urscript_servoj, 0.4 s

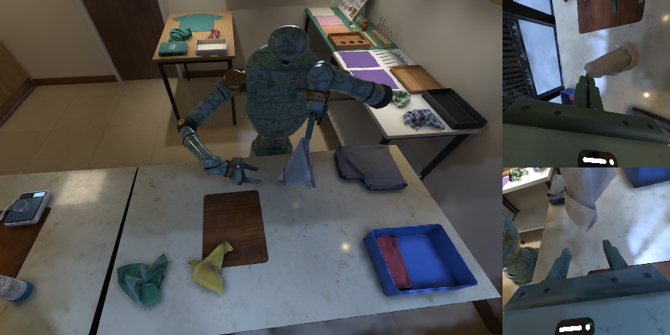R joints 66 53 -55 93 148 -82 -46, 520 -170 174, -6 86 -51, 100 7 0, 60. L joints 117 20 -68 104 119 -122 17, 521 19 400, 55 -18 -82, -78 25 -58, 4. Torso joints 240. Base. Camera 1099 -236 981, -61 5 -79, 8 100 -1
servoj([1.1582, 0.9268, -0.9546, 1.6147, 2.5745, -1.4375, -0.8011]) # right
rq_move(116) # right
servoj([2.0445, 0.3427, -1.1949, 1.8204, 2.0845, -2.1215, 0.2889]) # left
rq_move(247) # left
set_torso([0.240])
set_base([0.000, 0.000, 0.0000])

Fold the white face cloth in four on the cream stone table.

servoj([1.1838, 0.9079, -0.9653, 1.5883, 2.5965, -1.4914, -0.7961]) # right
servoj([1.9630, 0.3780, -1.1020, 1.8590, 2.0779, -2.0914, 0.0799]) # left
rq_move(251) # left
set_base([0.000, 0.000, 0.0003])
